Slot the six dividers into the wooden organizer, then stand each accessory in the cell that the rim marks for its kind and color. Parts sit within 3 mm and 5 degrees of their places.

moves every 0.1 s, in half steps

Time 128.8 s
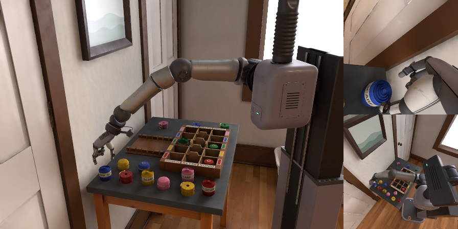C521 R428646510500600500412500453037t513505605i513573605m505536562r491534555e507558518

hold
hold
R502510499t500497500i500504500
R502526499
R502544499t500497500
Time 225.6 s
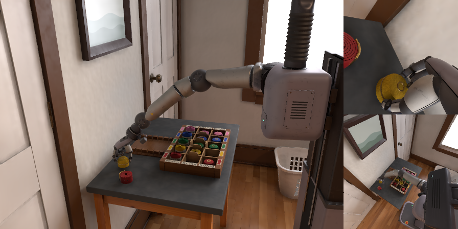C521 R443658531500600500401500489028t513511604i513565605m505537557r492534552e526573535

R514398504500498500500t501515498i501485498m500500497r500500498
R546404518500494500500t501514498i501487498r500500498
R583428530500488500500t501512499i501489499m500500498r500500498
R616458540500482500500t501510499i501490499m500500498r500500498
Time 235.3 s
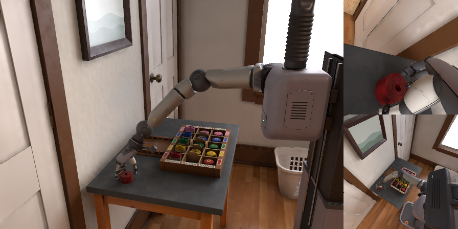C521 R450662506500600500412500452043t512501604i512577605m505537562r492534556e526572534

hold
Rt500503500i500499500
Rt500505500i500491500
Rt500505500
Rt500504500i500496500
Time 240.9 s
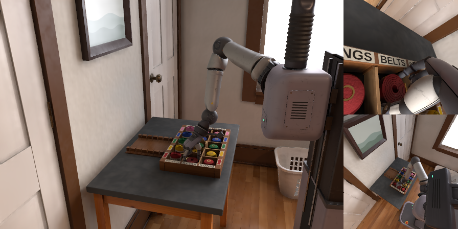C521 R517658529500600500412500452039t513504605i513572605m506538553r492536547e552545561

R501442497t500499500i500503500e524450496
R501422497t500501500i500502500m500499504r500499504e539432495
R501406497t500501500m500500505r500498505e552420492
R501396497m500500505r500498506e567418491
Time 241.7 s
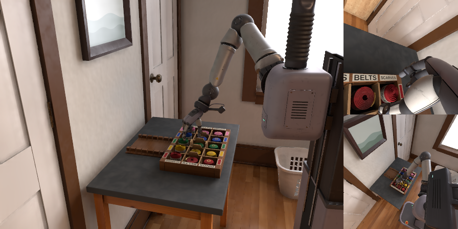C521 R517629528500600500412500452039t513504605i513574605m505537561r492534555e570523559

R499458498m500500501e540482499
Re521492499
hold
hold
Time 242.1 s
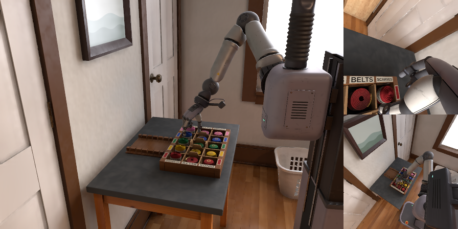C521 R517626529500600500412500452039t513504605i513574605m505537562r492534555e575521558

hold
hold
hold
hold
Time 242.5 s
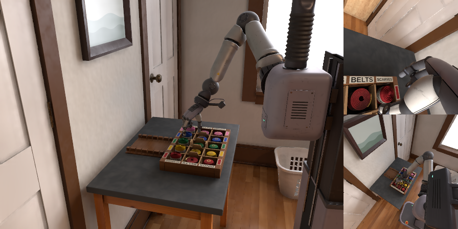C521 R517626528500600500412500452039t513504605i513574605m505537562r492534555e575521558

hold
hold
hold
hold
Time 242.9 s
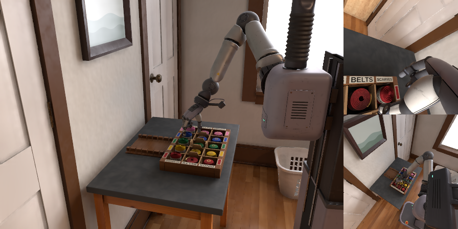C521 R517626529500600500412500452039t513504605i513574605m505537562r492534555e575521558

done
